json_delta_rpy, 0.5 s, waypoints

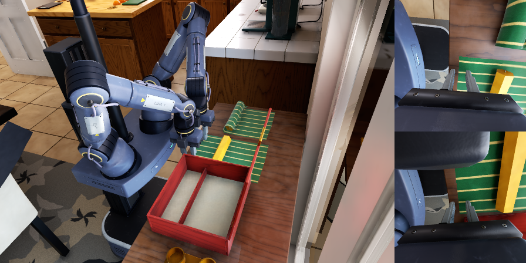R 330 -61 24, -1 0 -100, 100 2 -1, 26. L 328 63 23, 0 0 -100, 100 1 0, 26. Base. Camera 706 -702 719, -36 70 -62, 92 39 -9

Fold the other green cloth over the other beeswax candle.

{"right": {"position": {"x": -0.9, "y": 2.0, "z": -9.3}, "rotation": {"roll": 0.1, "pitch": -0.4, "yaw": 0.0}}, "left": {"position": {"x": 0.2, "y": 1.1, "z": -8.9}}}
